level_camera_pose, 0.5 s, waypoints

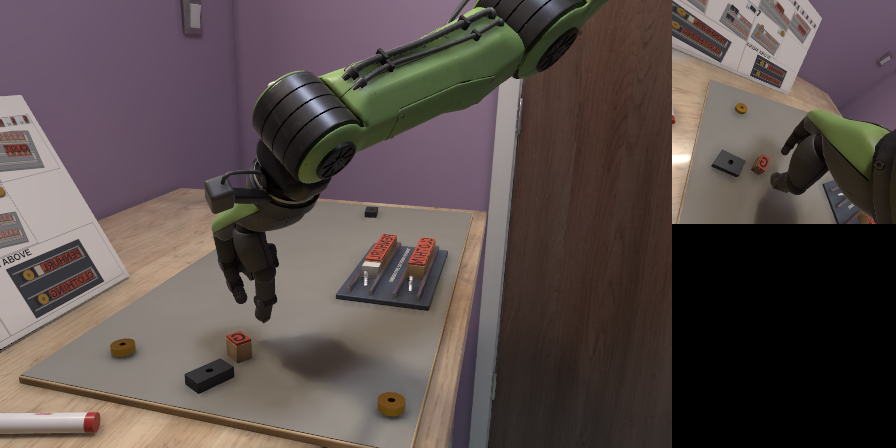R -89 245 535, 5 99 9, -61 -4 79, 18, tips 15 24 124, 15 70 125, 7 43 74, -10 40 66. Base. Camera 320, 0 29 96, 100 0 0
R478561384505599509439496579018t500500500i500500500m500500500r500500500 B500500500

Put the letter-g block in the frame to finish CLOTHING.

R474570383508600502439503579018t500501500i500498500
